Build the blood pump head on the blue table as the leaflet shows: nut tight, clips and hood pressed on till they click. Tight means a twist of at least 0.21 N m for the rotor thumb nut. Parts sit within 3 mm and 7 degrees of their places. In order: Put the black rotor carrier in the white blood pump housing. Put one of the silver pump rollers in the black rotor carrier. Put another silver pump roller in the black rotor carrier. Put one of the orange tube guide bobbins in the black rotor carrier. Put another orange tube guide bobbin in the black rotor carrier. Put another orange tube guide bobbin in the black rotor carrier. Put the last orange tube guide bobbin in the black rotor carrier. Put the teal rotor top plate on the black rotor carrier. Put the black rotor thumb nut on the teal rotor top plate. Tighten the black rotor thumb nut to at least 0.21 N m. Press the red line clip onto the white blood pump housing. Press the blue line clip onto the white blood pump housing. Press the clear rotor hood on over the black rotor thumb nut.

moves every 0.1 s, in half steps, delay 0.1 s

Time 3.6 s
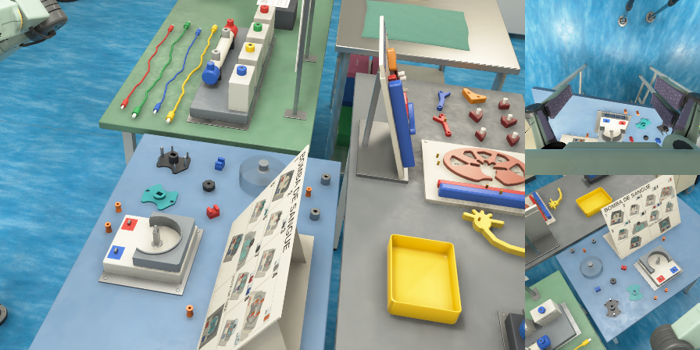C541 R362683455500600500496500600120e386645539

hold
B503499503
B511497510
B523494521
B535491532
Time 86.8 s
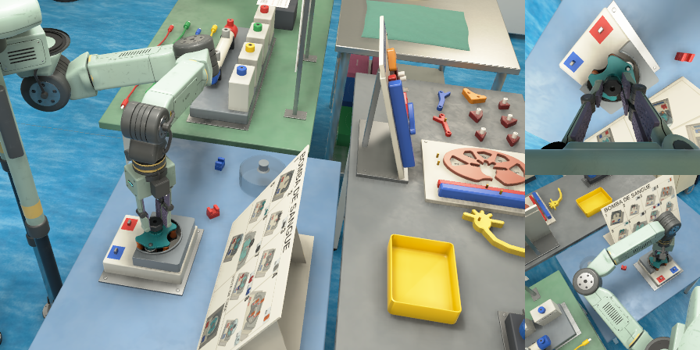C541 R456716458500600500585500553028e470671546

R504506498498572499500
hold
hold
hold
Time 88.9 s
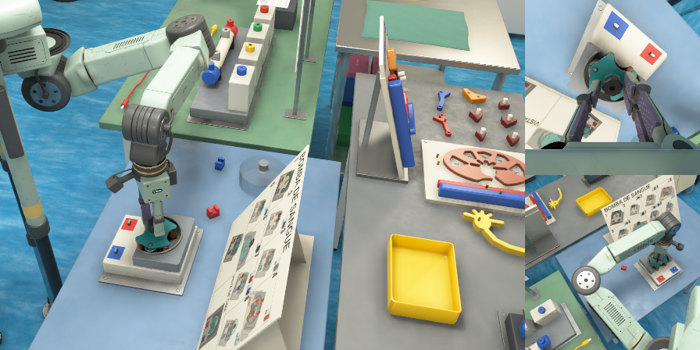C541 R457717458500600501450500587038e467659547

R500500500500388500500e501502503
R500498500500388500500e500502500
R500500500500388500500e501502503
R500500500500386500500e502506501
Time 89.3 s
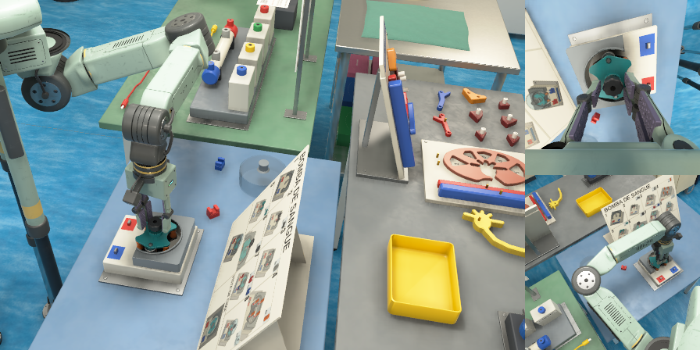C541 R456717458500600500404500526038e467660548

R500500500500388500500
R500500500500390500500e499498502
R502500501500390500500e502504501
R500500500500388500500e502502501
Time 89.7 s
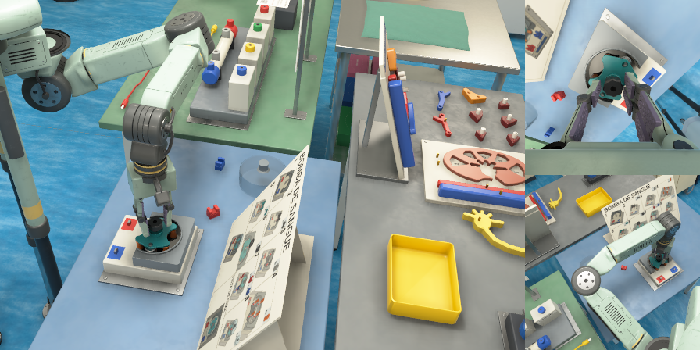C541 R457717458500600500413500450038e467659548

R500500500500388500500e503506499
R498500499500388500500e500498500
R498502499500388500500e503508499
R500500500500390500500e500502500
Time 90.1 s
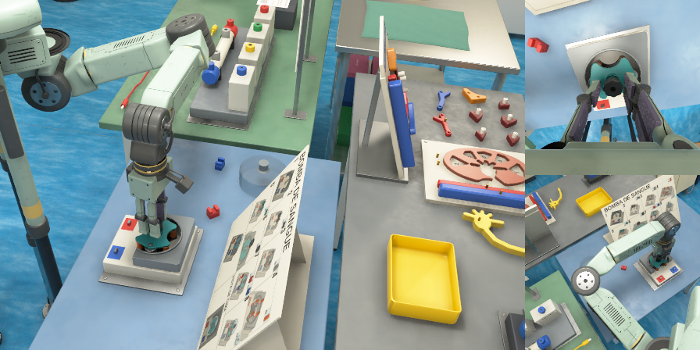C541 R456717458500600500475499403038e467660548

R500500500500390500500
R502500501500386500500e500500500
R500500500500388500500
R500500500499412502500e498494499
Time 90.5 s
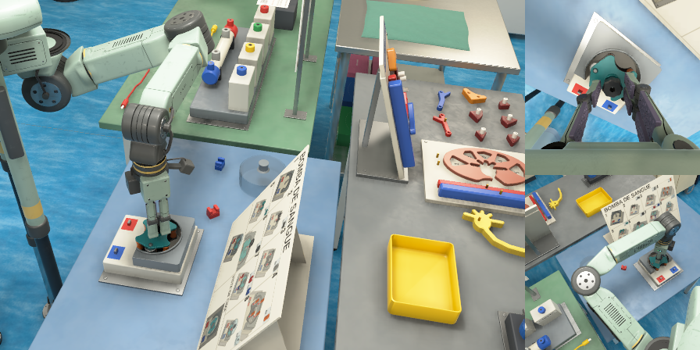C541 R457717458501600500550499414038e467659548

R500500500500454500500
R500500500
hold
hold
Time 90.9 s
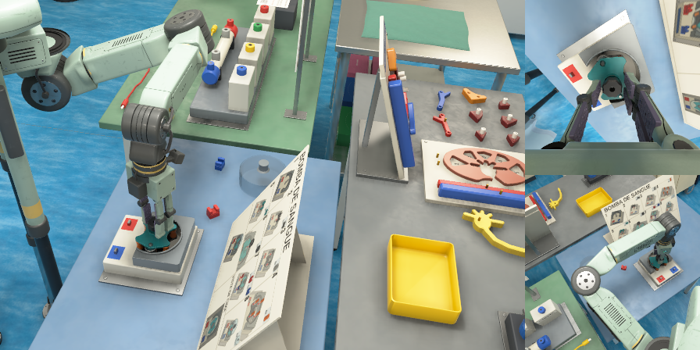C541 R456717458500600500580499440038e466658548

R500498500500500500481
hold
R500500500
hold
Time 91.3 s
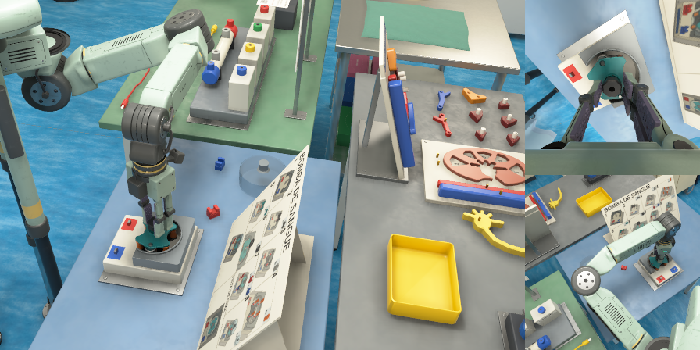C541 R456717458500600500580500440030e466658548

hold
hold
hold
hold
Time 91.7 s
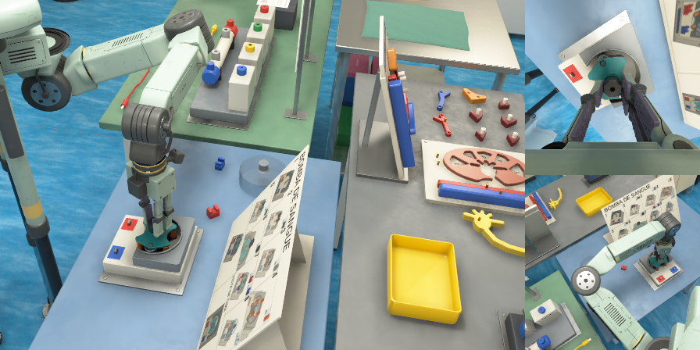C541 R456717458500600500580500440029e466658548

R500500500500524500500
R500500500500566500500
R500500500500598500500
R500500500500612500500e513540495
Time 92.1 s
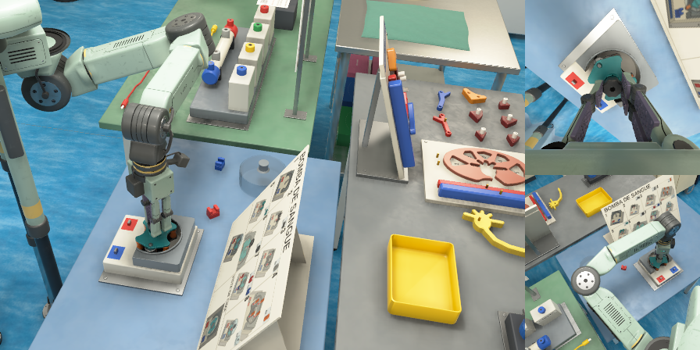C541 R456717458500600500559500420028e467660548

R500500500500612500500
R500500500500612500500
R500500500500610500500
R500500500500612500500
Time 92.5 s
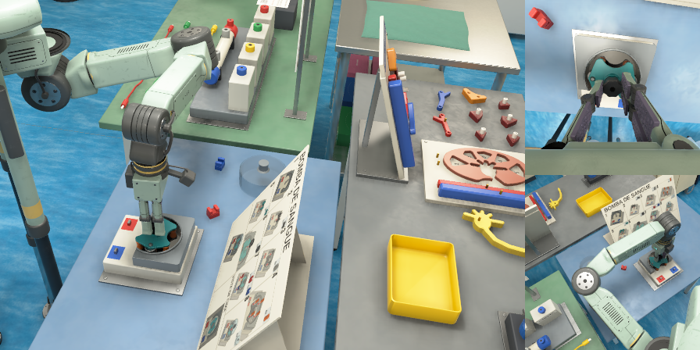C541 R457717458500600500485500401028e469667547

R499500502500610500500
R501500503500610500500e500502500
R501500503500612500500
R501500503500612500500e499498502
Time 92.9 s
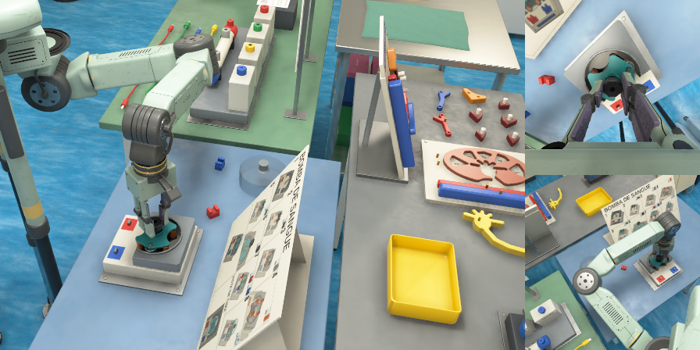C541 R456717458500600500419500441028e470671546

R501500503500612500500e498492503
R501500503500614500500
R501500503500612500500
R502500504500612500500e499496504
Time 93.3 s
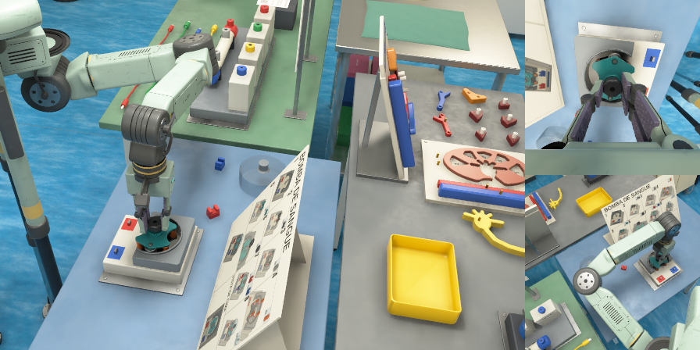C541 R456717458500600500401500517028e470671546

R502500504500610500500
R503500502500612500500e501500503
R503500502500610500500e498490503
R503500502500610500500
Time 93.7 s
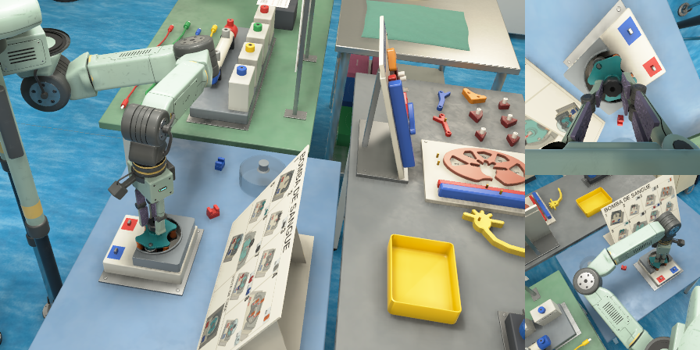C541 R456717458500600500442500582028e470671546

R503500502500612500500
R503500502500612500500e499498502
R503500502500610500500e497488505
R503500502498612499500
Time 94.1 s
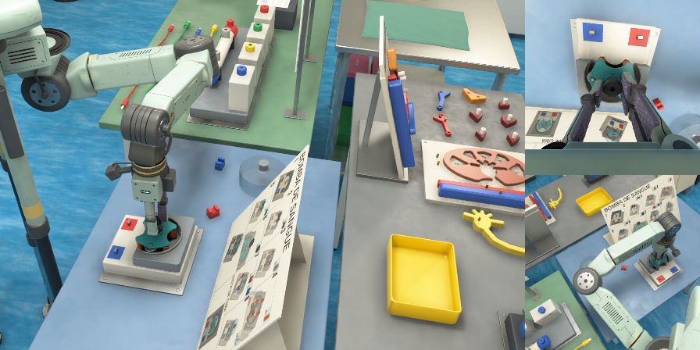C541 R456717458500600500517500599028e470671546

R504500501500610500500e499494502
R504500501500610500500e499494502
R503500499498610499500
R503500499498612499500
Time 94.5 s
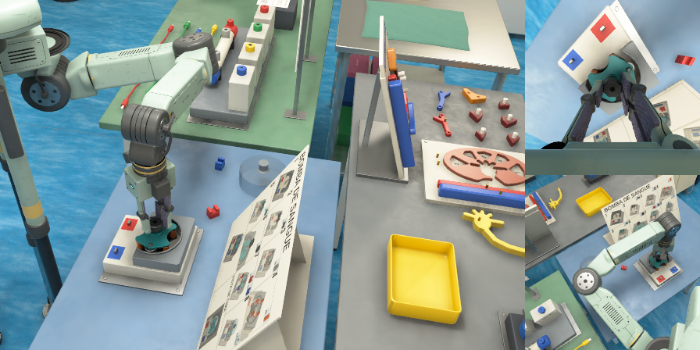C541 R456717458500600500581500558028e470670546

R503498499498590499500
R503498499500546500500
hold
hold
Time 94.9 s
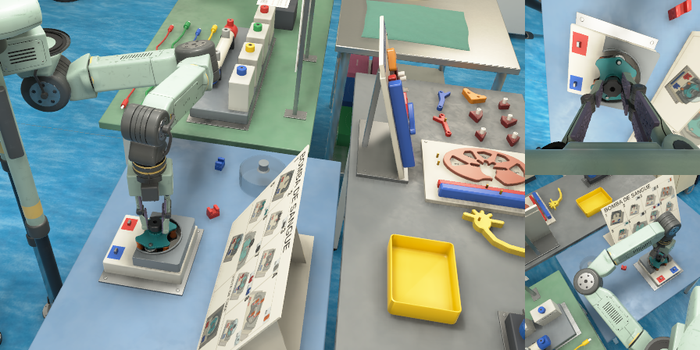C541 R456717458500600501599500511028e471674545

R503498499498500499510
R503498499498500499509
hold
R500500500
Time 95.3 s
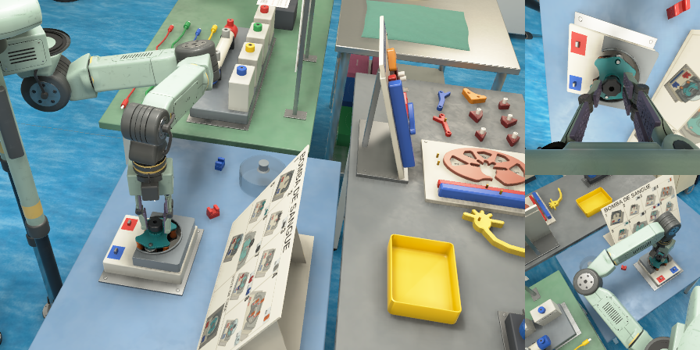C541 R457717458501600500599499511037e471674546

R500500500500492500500
R500500500500456500500
R500500500500416500500
R500500500500392500500
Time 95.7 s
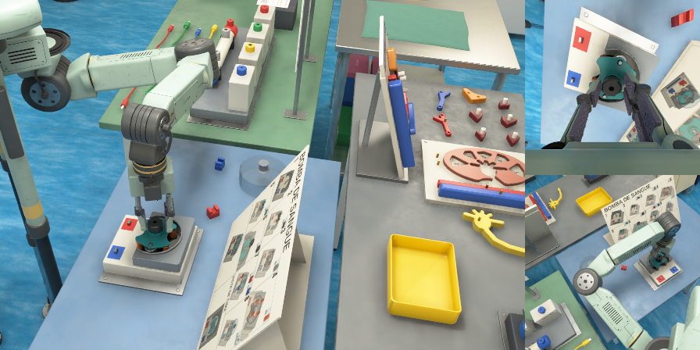C541 R457717458501600500595499530038e471673546

R500500500499388502500
R500500500499390502500
R500500500500388500500
R500500500500388500500
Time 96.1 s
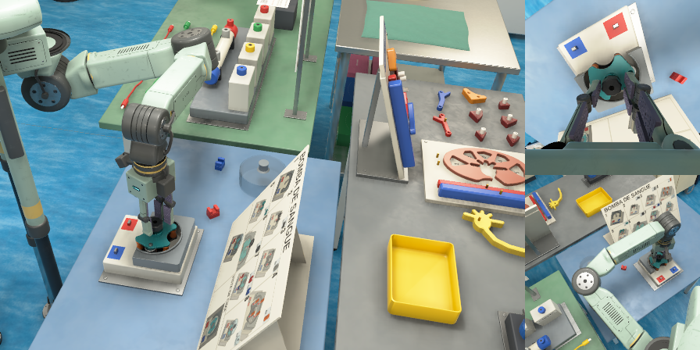C541 R457717458500600500546500589038e469668547

R500500500500390500500
R500500500499390502500
R500500500500388500500e496488502
R500500500500388500500
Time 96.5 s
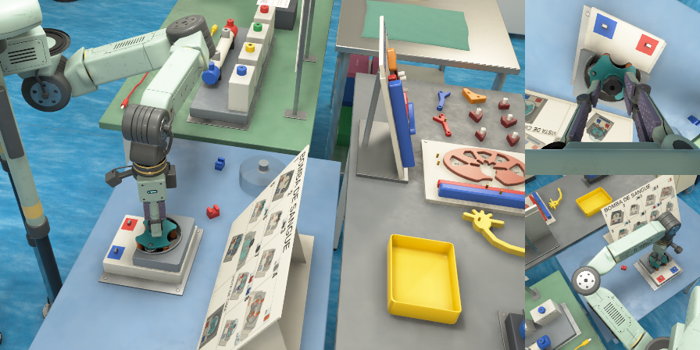C541 R457717458500600500470500595038e467661548

R498500499500388500500e497492501
R500498500500390500500e502504501
R500500500499392502500
R500502500500390500500e503510502
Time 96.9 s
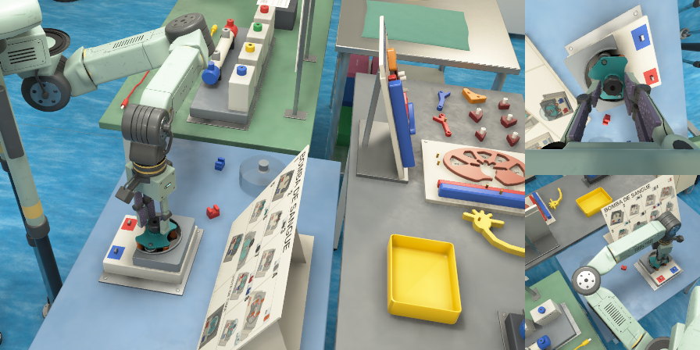C541 R457717458500600500411500546038e467660548

R499500502500390500500e501502503
R498500499500388500500e499498502
R502498501500390500500e500500500
R500500500500390500500
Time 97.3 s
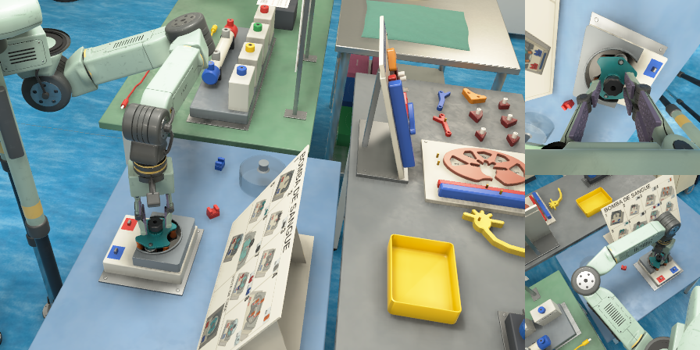C541 R456717458500600500405500470038e467660548

R500500500500390500500e503508499
R500500500500390500500e501504498
R500500500500388500500e500498500
R502500501500386500500e500498500
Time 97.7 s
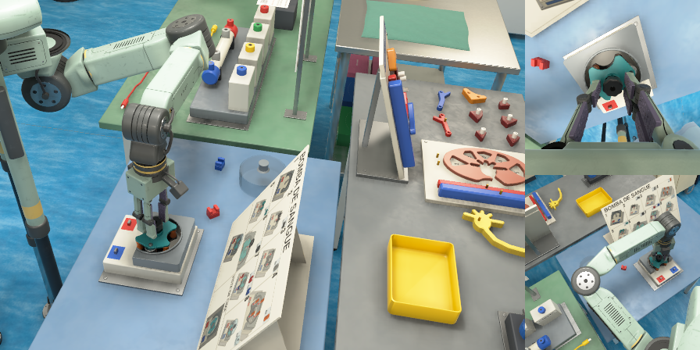C541 R457717458500600500453500412038e467661548

R500500500500388500500
R500502500500388500500e503508499
R500500500500388500500e501504498
R498500499499388502500
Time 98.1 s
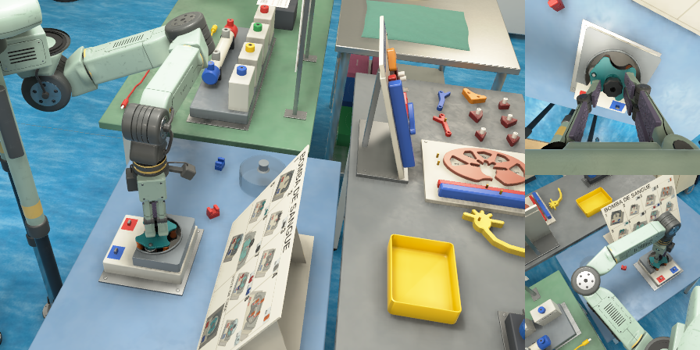C541 R457717458500600500530500405038e467659548

R500498500500398500500
R500498500500434500500
hold
hold
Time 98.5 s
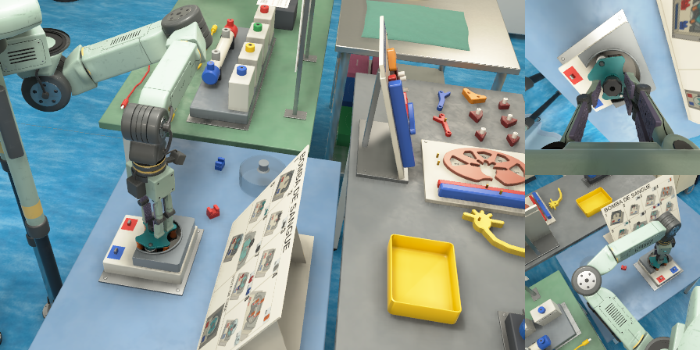C541 R456717458500600500578500437038e465656548

R500500500500500500500
R500500500
hold
R500500500500500500481
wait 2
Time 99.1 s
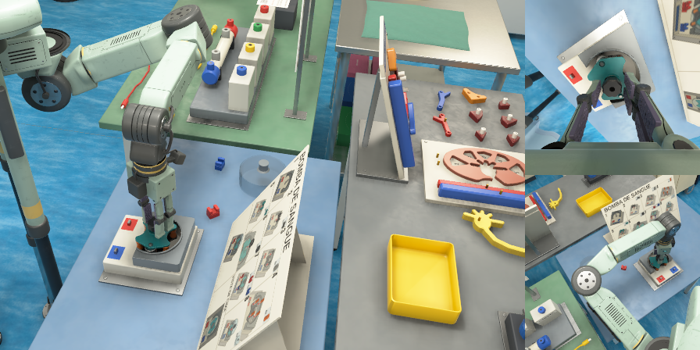C541 R457717458500600500578500438036e465656548

hold
hold
hold
R500500500500508500500
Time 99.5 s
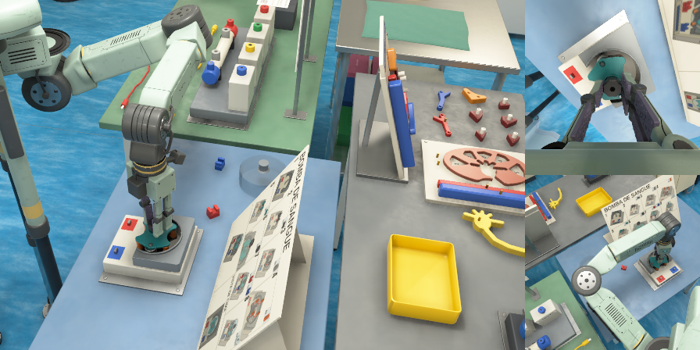C541 R456717458500600500578500438029e465656548

R500500500500544500500
R500500500500584500500
R500500500500604500500e516542494
R500500500500610500500
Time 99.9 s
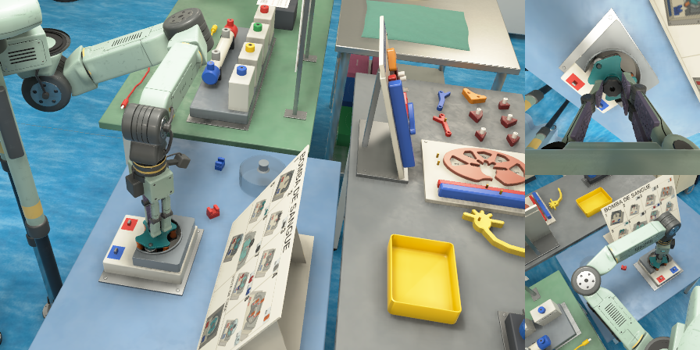C541 R456717458500600500557500418028e466658548

R500500500500612500500
R500500500500610500500
R500500500500610500500
R499500502500610500500
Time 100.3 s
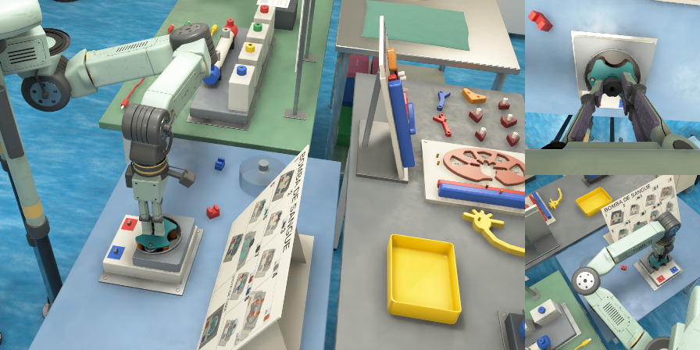C541 R457717458500600500482500402028e469666547

R501500503500610500500e508532496
R501500503500610500500e503512499
R501500503500610500500e499496502
R501500503500612500500
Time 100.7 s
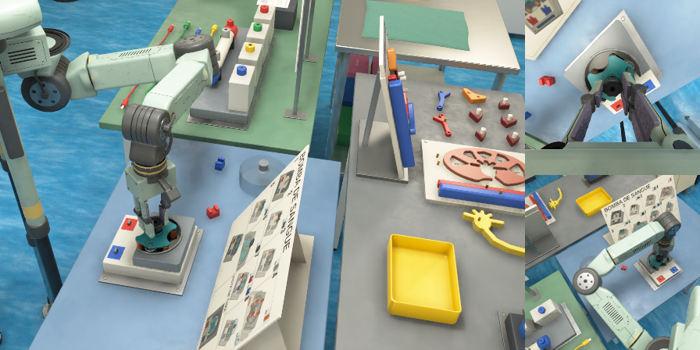C541 R456717458500600500419500442028e470671546

R501500503500608500500e501502503
R501500503500610500500e499496502
R502500504500612500500
R502500504500612500500e502508501
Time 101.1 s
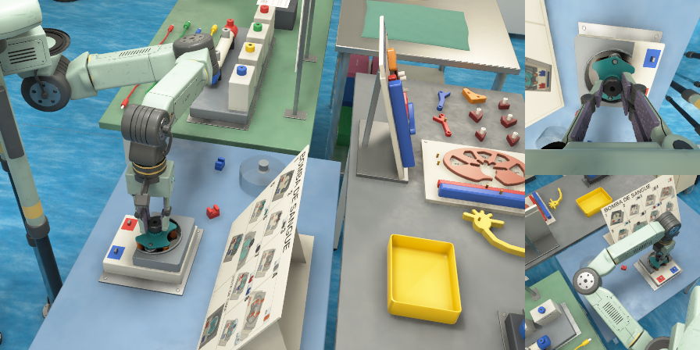C541 R456717458500600500401500516028e470670546

R502498504500610500500e498492503
R503498502500610500500
R503498502500610500500e500500500
R503498502500612500500e498490503
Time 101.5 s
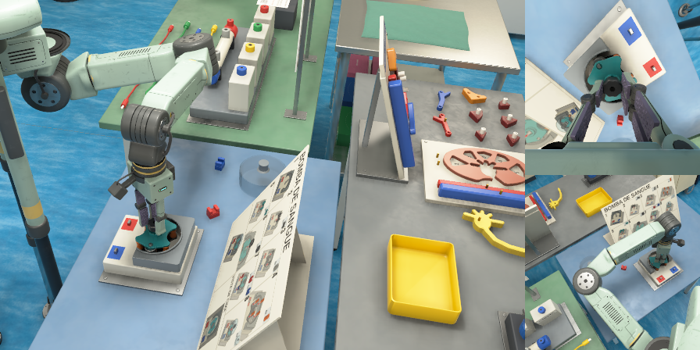C541 R456717458500600500441500581028e470671546

R503498502500610500500
R503498502500610500500
R503498502500610500500e499494502
R504498501500608500500
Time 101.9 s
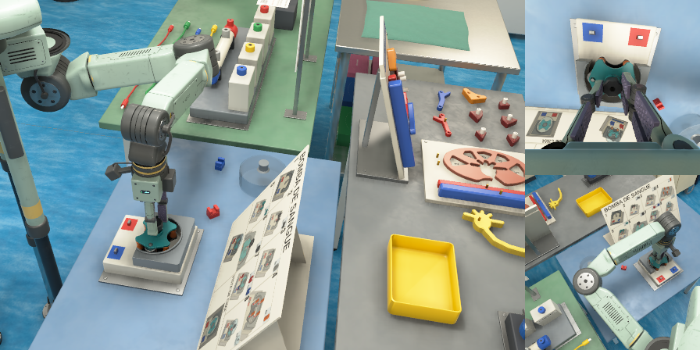C541 R456717458500600500517500599028e470672546

R504498501498610499500
R504498501498610499500e499498502
R503498499498610499500e495482507
R503498499498604499500
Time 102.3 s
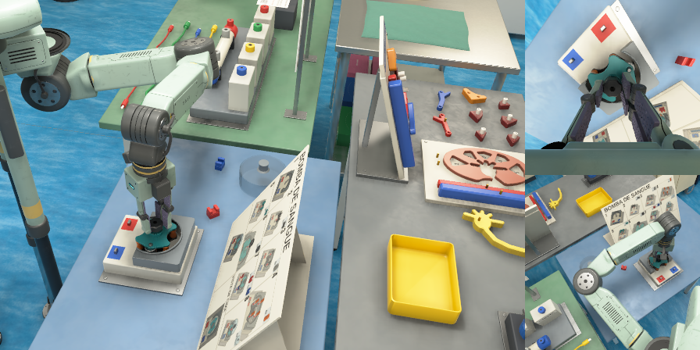C541 R456717458500600500581500559028e470672546

R503498499498568499500
hold
hold
hold
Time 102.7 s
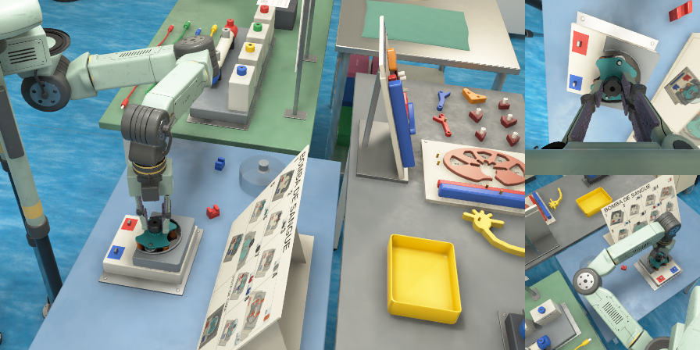C541 R456717458500600500599500513028e470672546

R503498499498500499510
R503498499498500499509
hold
hold
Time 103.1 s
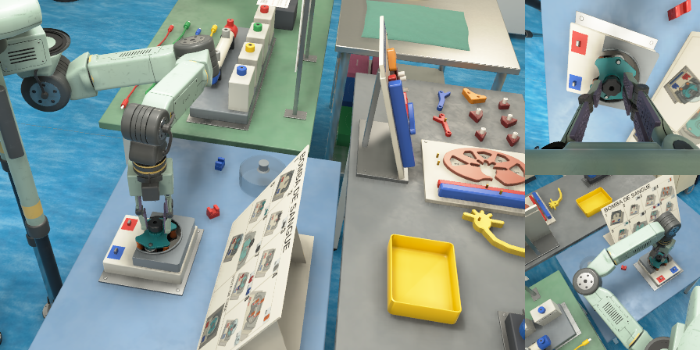C541 R457717458500600500599500513037e470671546

R500500500500476500500
R500500500500434500500
R500500500500402500500
R498500499499390502500
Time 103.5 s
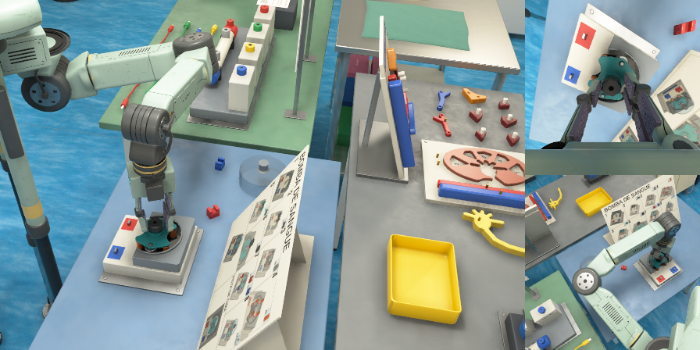C541 R457717458501600500591499541038e470670546

R500500500499388502500
R500500500500390500500
R500500500500390500500
R500500500500390500500
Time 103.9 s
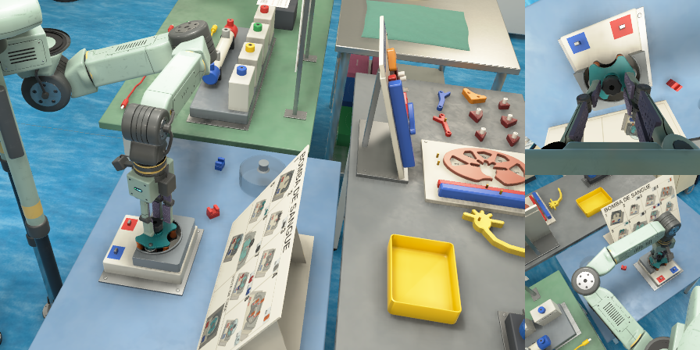C541 R457717458501600500536500593038e468664547

R500498500500388500500e496488502
R500498500500390500500e499498502
R500500500499390502500e501502503
R500500500500388500500e502504501
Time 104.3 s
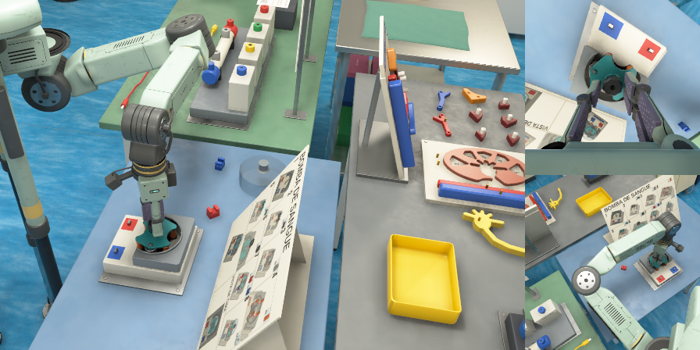C541 R457717458500600500459500591038e467660547

R500500500500388500500
R500502500500390500500e500502500
R500500500500392500500e501502503
R500500500500388500500e502504501
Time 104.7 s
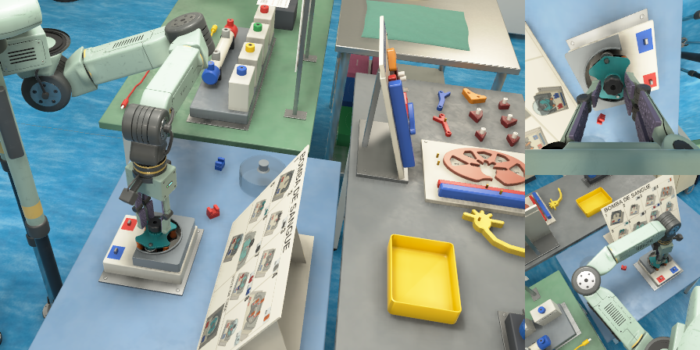C541 R457717458500600500406500535038e467660548

R500500500500390500500e502504501
R500500500500390500500
R500500500500388500500e502502501
R500498500500388500500e501500503
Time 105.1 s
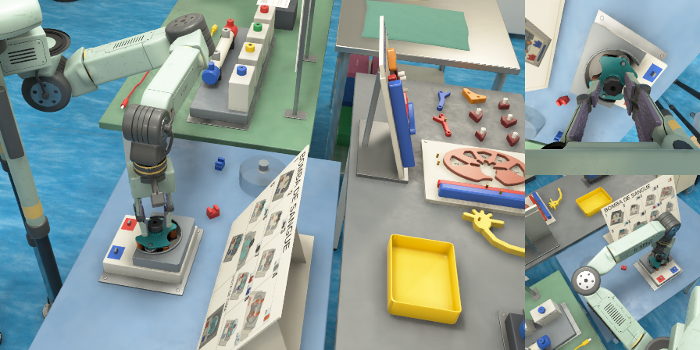C541 R457717458500600500409500459038e467660548

R498500499500390500500e502504501
R502500501500388500500e500502500
R500500500500390500500
R500500500500388500500e502502501
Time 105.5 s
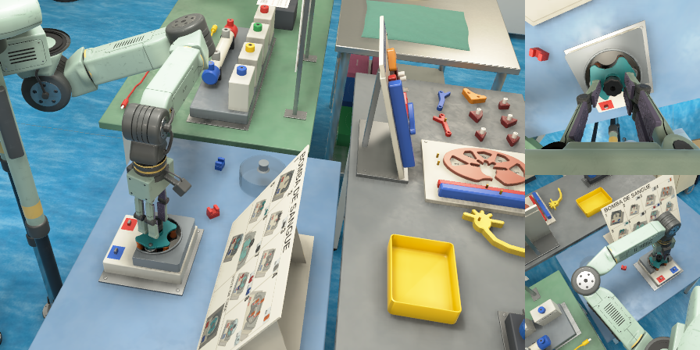C541 R457717458500600500465500406038e467660548

R500500500500390500500e502504501
R500500500500390500500e502506501
R500500500500388500500e500502500
R498500499500388500500
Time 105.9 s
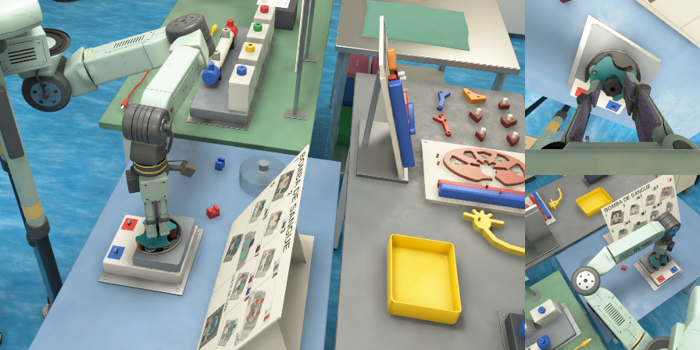C541 R457717458500600500540500408038e467660548

R500500500500412500500
R502500501500454500500
hold
hold
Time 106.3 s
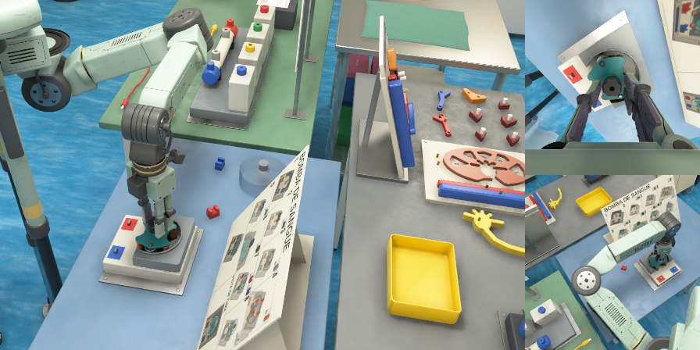C541 R457717458501600500579500439038e466657548

hold
R498500499500500500481
hold
hold
hold
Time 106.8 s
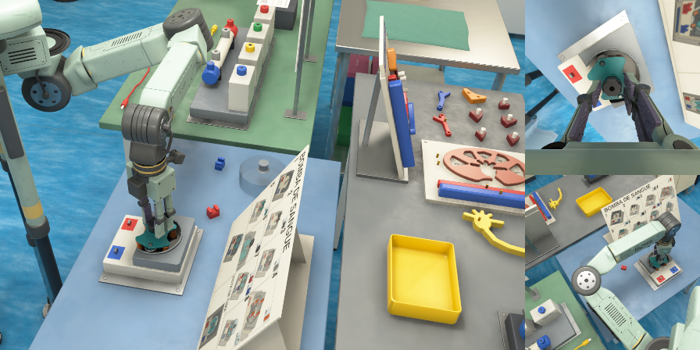C541 R457717458500600500580500439034e466657548

hold
hold
hold
hold
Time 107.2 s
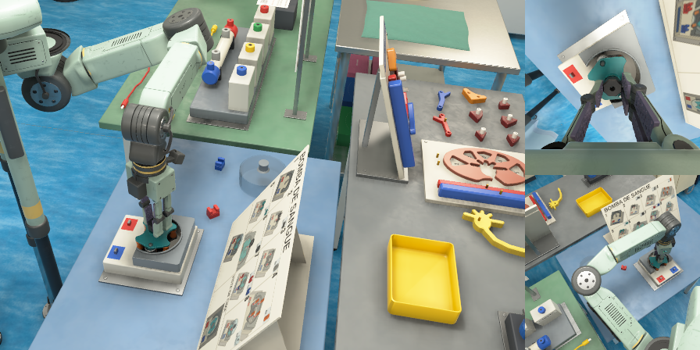C541 R456717458500600500580500439029e466657548

R502500501500524500500e507516500
R502500501500566500500
R502500501500598500500
R500500500500608500500
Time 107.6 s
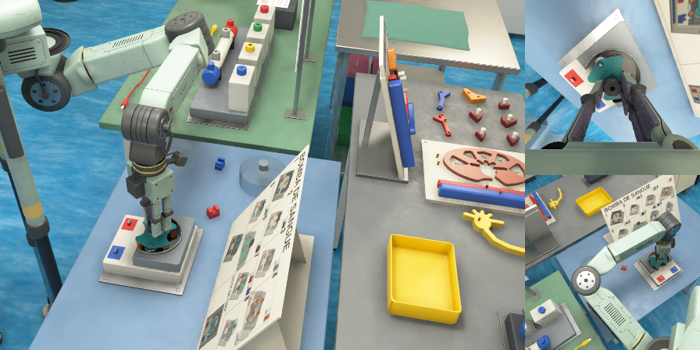C541 R456717458500600500566500425028e467660548

R500500500500612500500
R500500500500614500500e511538495
R502500501500610500500
R502500501500610500500
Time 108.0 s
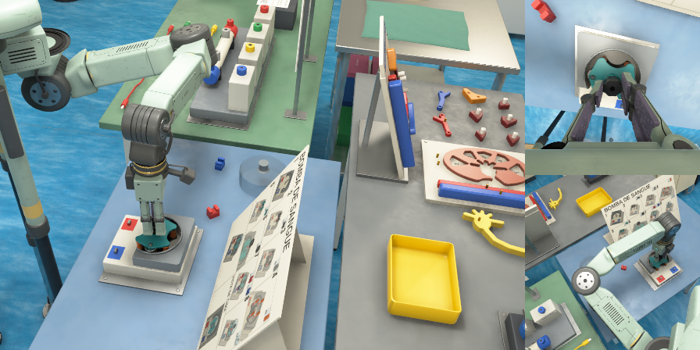C541 R456717458500600500494500400028e469667547

R502500501500610500500
R502500501500610500500e500500500
R501500503500612500500
R501500503500612500500
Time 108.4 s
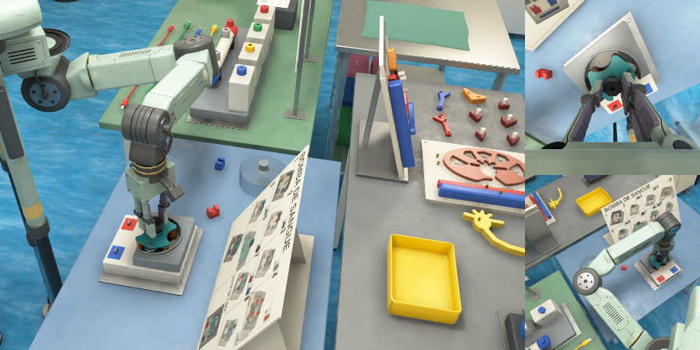C541 R456717458500600500425500433028e470671546

R501498503500610500500e498490503
R501498503500610500500
R502498501500610500500
R503498502500612500500e499494502
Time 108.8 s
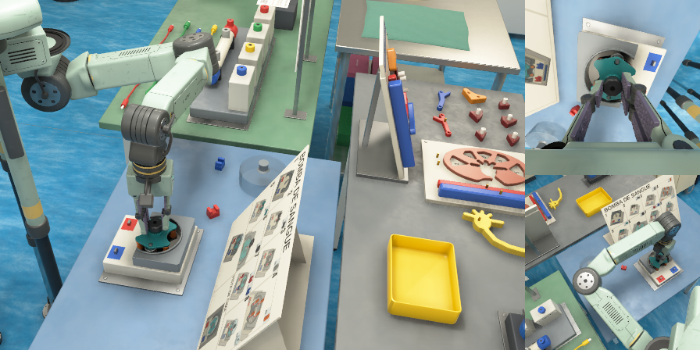C541 R456717458500600500400500505028e470670546

R503498502500612500500
R503498502500612500500
R503498502500612500500e499496502
R503498502500610500500e497486505
